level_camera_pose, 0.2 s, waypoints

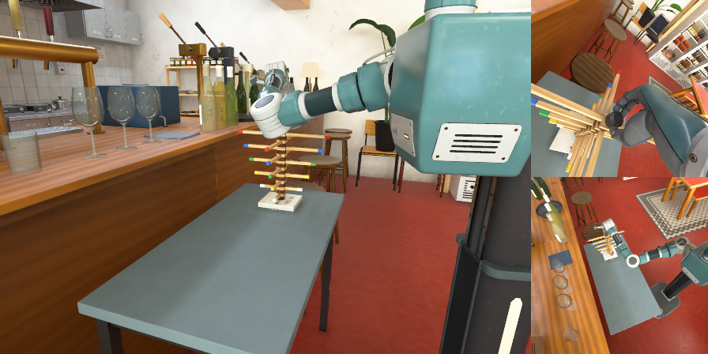R 70 159 1284, -1 100 -1, 46 1 89, 24, tips 14 27 124, 24 67 125, 6 65 125, -10 40 58, -21 40 52. Base. Camera 1215, 0 28 96, 100 -1 0
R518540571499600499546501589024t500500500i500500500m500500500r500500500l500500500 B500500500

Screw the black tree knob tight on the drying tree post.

R517540571500600499581501558009t504513497i498491498m500494498r499501499l500500499
